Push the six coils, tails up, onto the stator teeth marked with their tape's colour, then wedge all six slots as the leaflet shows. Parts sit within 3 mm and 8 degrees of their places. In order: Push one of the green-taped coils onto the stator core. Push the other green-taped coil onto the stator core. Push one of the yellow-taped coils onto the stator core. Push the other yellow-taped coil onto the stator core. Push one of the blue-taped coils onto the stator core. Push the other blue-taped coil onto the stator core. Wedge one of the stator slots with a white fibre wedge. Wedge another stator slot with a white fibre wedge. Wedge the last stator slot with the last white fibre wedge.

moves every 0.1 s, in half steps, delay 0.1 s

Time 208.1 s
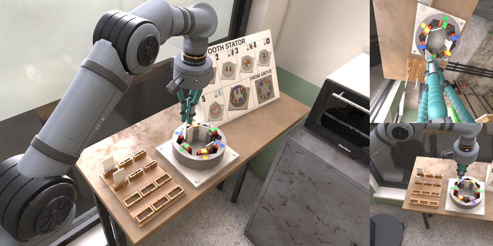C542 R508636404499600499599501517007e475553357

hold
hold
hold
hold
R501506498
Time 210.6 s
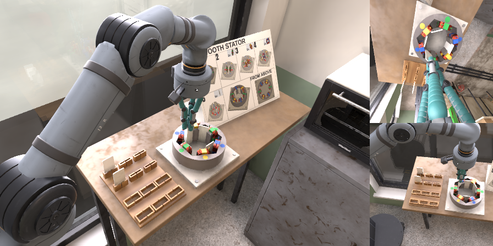C542 R509642403500600500598500519007e476554357

R500530502
R500540502
R499546502
R500542502
R500534502
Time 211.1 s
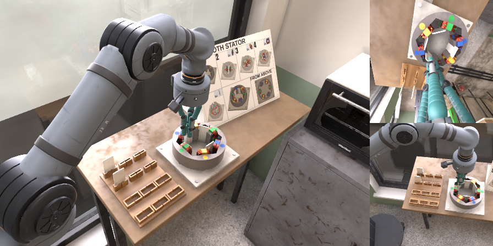C542 R508651403500600499598500519007e477557359

R499522502500500498500
R499512502
hold
hold
R500500502500500500500
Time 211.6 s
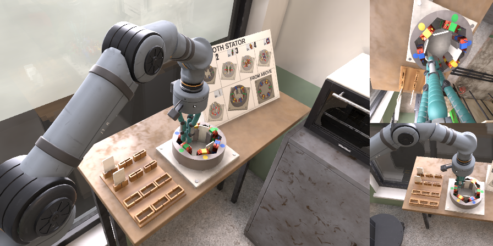C542 R508655403501600500598499519007e477558359

hold
hold
hold
R500500500
hold
hold
